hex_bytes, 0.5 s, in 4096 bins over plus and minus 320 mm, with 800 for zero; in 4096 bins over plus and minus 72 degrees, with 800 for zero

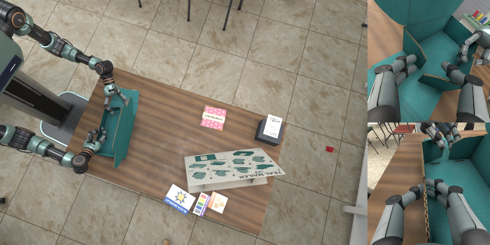R -451 1286 279, 20 54 82, 97 1 -24, 0, tips 0 -13 144, 12 0 144, -12 1 145. L -364 1271 390, 24 51 -83, -83 -34 -45, 49, tips 0 34 145, 12 -32 146, -12 -33 147. Base. Camera 1327, 0 97 24, 100 1 0

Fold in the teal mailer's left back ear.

801800802800800800FFF8008008008008008008008008008007F97FF8008008009B6800800800800800800800800800800800800
